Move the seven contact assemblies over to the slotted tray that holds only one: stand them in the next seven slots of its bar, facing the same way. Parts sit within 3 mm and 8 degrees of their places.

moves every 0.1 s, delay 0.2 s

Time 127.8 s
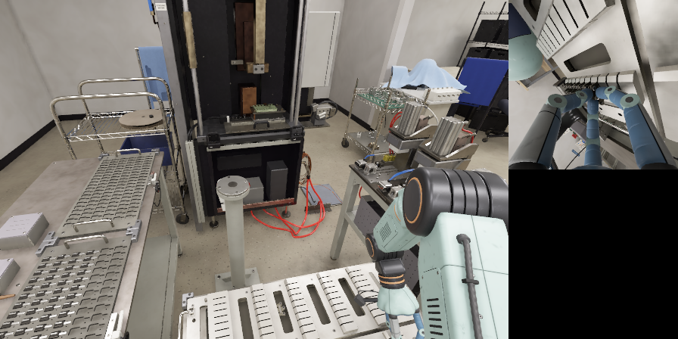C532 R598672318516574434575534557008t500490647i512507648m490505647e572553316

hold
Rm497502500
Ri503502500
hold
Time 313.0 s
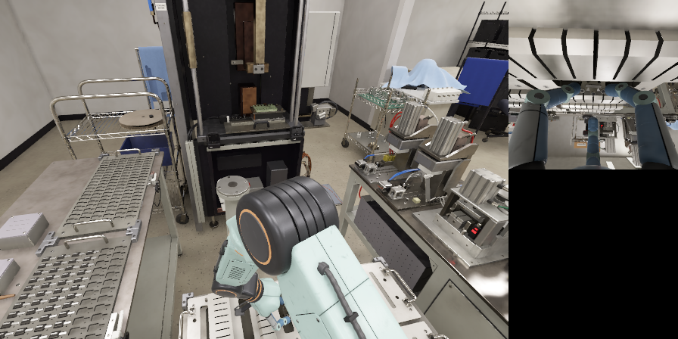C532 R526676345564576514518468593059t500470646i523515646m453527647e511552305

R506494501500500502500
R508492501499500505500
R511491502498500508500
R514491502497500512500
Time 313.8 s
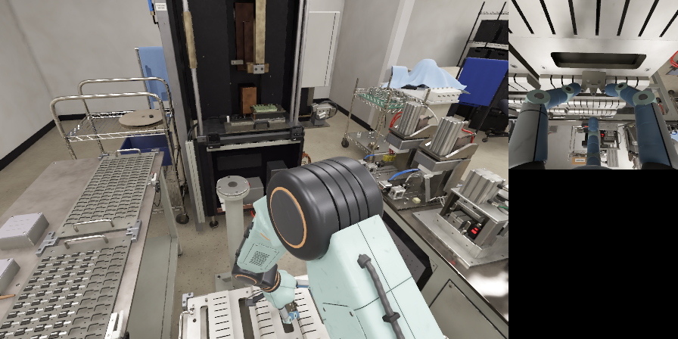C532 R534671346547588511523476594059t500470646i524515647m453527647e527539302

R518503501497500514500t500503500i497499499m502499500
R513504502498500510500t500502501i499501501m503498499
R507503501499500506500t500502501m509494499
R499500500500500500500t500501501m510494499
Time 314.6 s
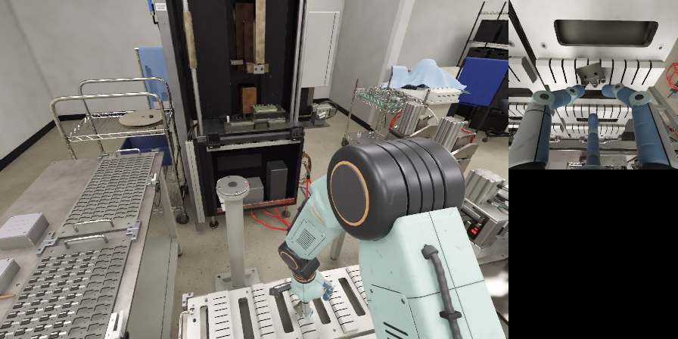C532 R543671346524597505528488595043t500477646i520512646m464520646e538536302

Rm510494500
Rt500501500i498499500m501500500
Rt500503499i495497498m502499499
hold
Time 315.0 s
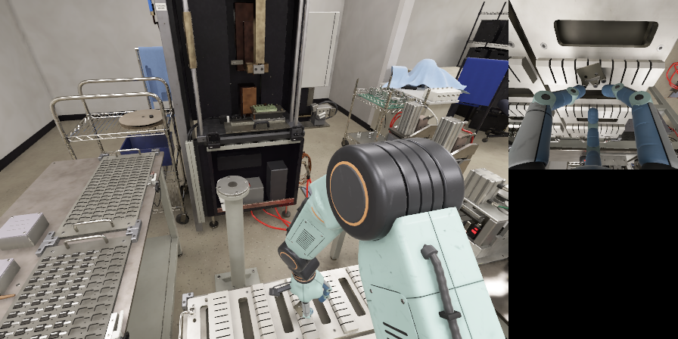C532 R542671346524597505528488595033t500478646i520512646m476514646e538536302

R499496500500501500500t500501500i498499499
R498489500500502502500t500496501i504502501
R496486499499505505500t500492501i507504502m500500501
R494486498498508508500i508504502
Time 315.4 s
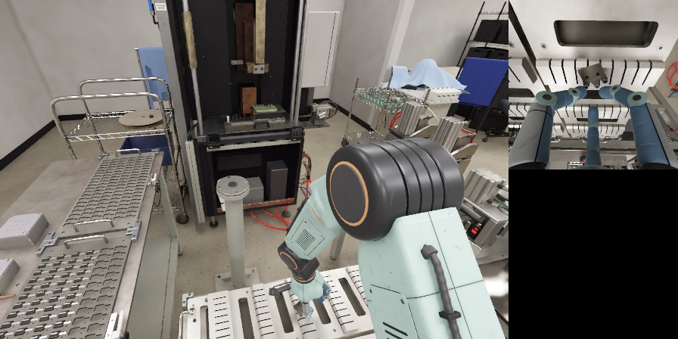C532 R542669346523597505529488595029t500479646i517510645m476514646e539534301

R491488498498510510500i505503501
R490491498499510511500t500498500
R492497499500509511500
R494504499500507509500
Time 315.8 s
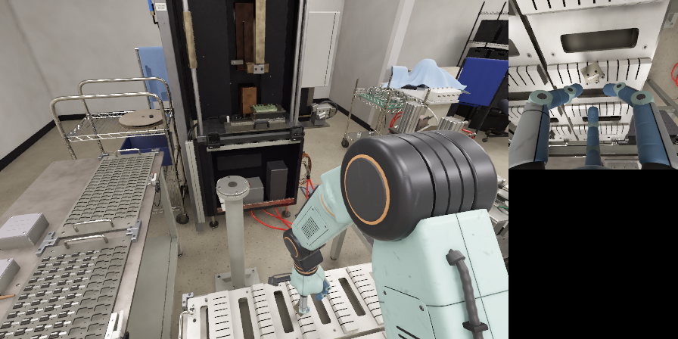C532 R538664345510600500543496590040t500472647i524514647m476514647e542531297

R496509499500505506500
R498511499
R499509499
hold
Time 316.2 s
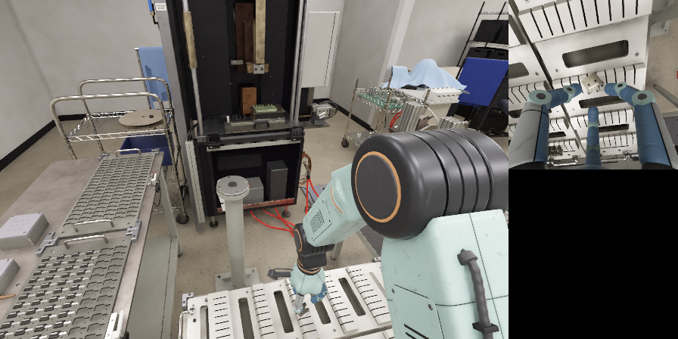C532 R536667344501600500550500587040t500472646i524514647m476514647e543532299

hold
R500503501502497500500
R499508502503495500500
R499512501
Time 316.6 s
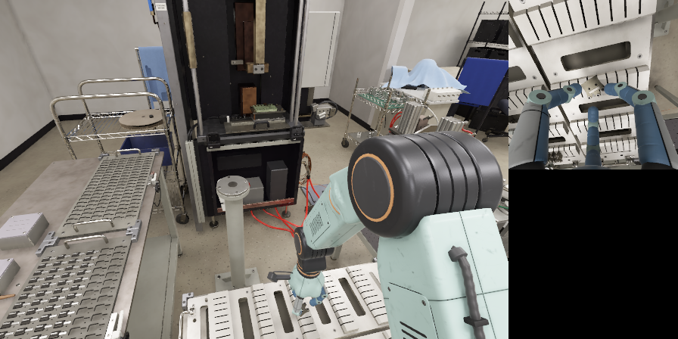C532 R536669345501600501548499587040t500472646i524514647m476514647e543533300

R500514500
R500512500
R500507500
R500503500
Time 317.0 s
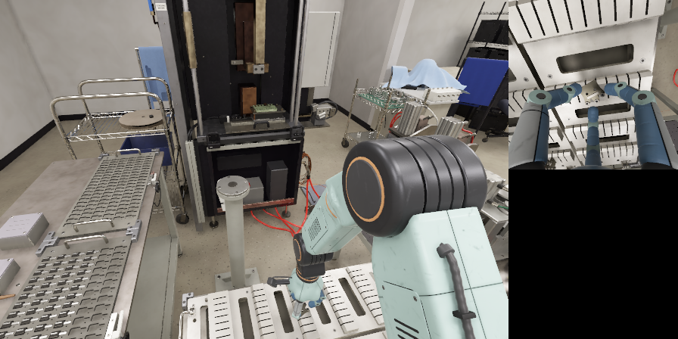C532 R536674345501600502546498589040t500472646i524514647m476514647e542536303

hold
R500502500500499500500
Rt500506500i496498500m505497500
R501501499t500510500i492495500m509495500
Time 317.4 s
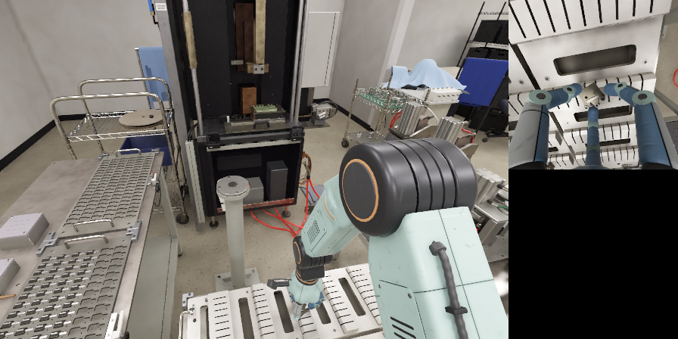C532 R535675345500600503546497589040t500472646i523514646m476514647e542536304

R501501499t500503499i497498499m504498499
Rt500503498i493496497m507496497
Rm507496496
R500499499
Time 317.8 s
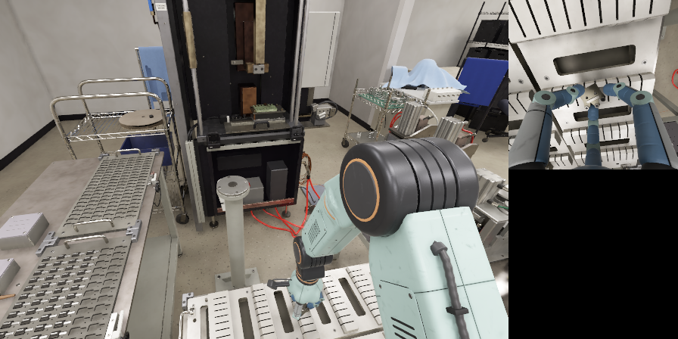C532 R536675345500600503545497589035t500477646i523513647m478513647e542536303

R500496499
R500491499
R500488500t500502500i498499500
R500488500t500501500i499500500m502498499
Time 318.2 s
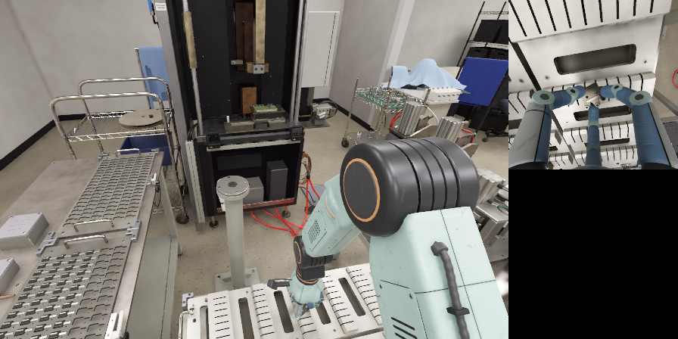C532 R536673345500600503545497589028t500478645i518509644m481512646e542535302

R500489500
hold
R500498500
hold
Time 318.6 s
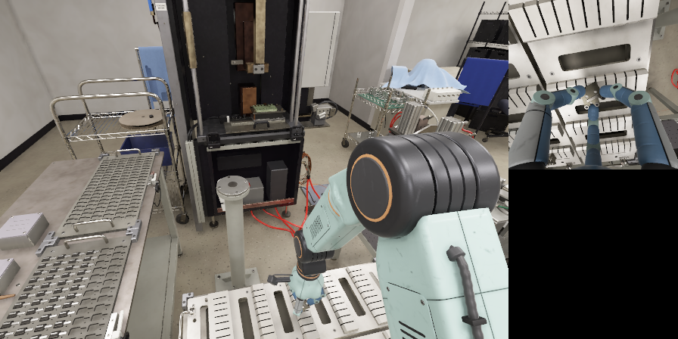C532 R536669345500600503545497589028t500478646i518509645m480511646e543532300

Rm502499500
R500499500500501500500
R501495500500505500500
R503492501499509500500t500503499i498500500m503498499
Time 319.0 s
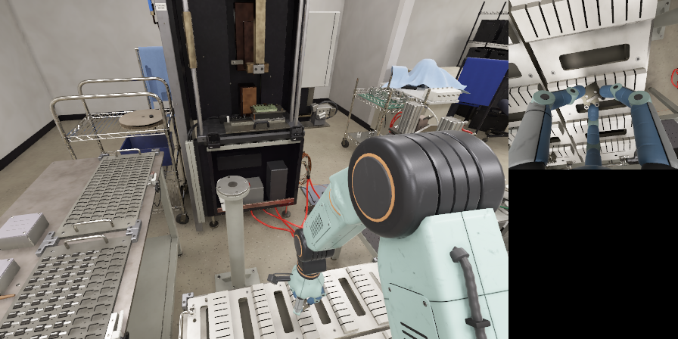C532 R536668345500600503546497589028t500478646i518509645m480512646e543532299

R506498502499516500500
R507506502499522500500
R506514502499520500500
R504518502499514500500i497499499m504497498
